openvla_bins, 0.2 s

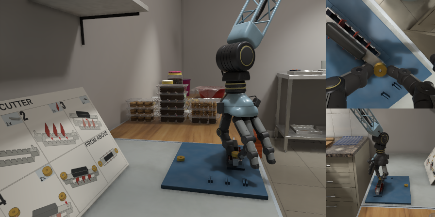R 221 127 710, 5 99 13, 45 10 -89, 22, tips 0 -25 176, 30 99 174, 0 21 178, -30 98 174. Camera 334, -2 -98 -19

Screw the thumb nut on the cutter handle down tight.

128 128 128 128 116 126 13 128 125 129 128 130 127 128 131 130 128 129 128
